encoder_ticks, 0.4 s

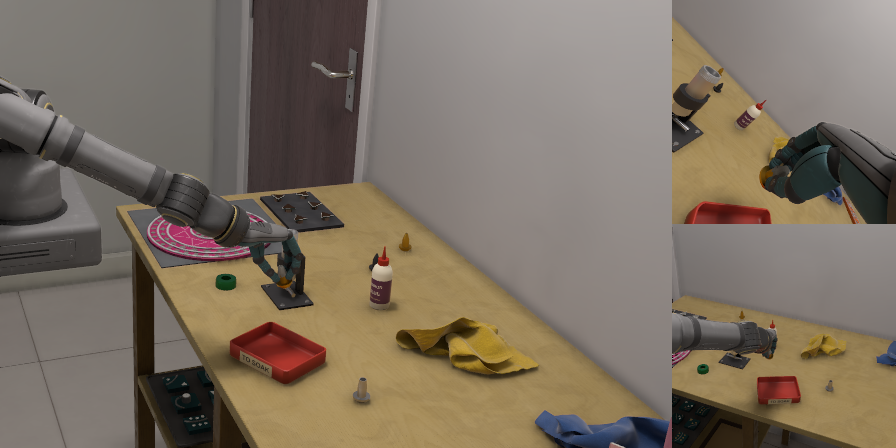R joints 115 64 69 110 -16 12 -60, 412 -334 930, 33 -2 -94, 94 -6 33, 7, tips 13 28 105, 20 47 105, 5 47 105. Torso joints 579. Base. Camera -109 -1623 1618, 39 83 -39, 91 -40 7
3359,2778,2829,3295,1862,2185,1367,7,13,28,105,20,47,105,5,47,105,579,0,0,2048

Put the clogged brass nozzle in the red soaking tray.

3412,2929,2793,3272,1817,2077,1304,0,14,35,102,19,42,103,5,44,104,579,0,0,2048
